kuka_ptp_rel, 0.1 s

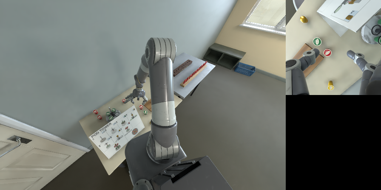R joints 20 36 11 115 -11 43 -82, 506 -50 1035, -11 14 -98, 51 86 7, 76, tips 0 -51 175, 30 125 157, 0 49 178, -30 125 157. Torso joints 956. Base. Camera 9 125 1818, 57 -26 -78, -41 -91 0

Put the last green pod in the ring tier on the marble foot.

PTP_REL {A1 1.86, A2 1.64, A3 -0.40, A4 0.43, A5 0.05, A6 -2.15, A7 -1.27}
GRIP(76.3)
